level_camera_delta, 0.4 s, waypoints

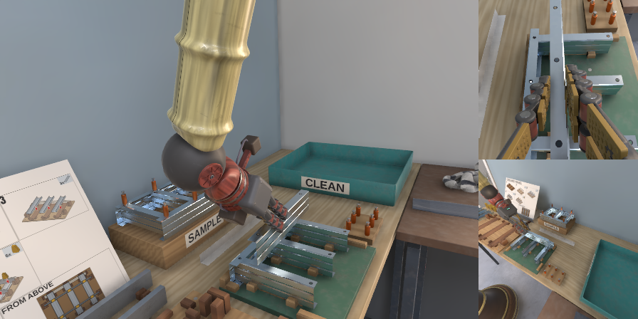R 46 302 575, 41 66 64, 84 0 -54, 18. Base. Camera 431, -2 30 96, 100 7 0

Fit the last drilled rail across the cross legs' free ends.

R601502438500503499482 B500500500
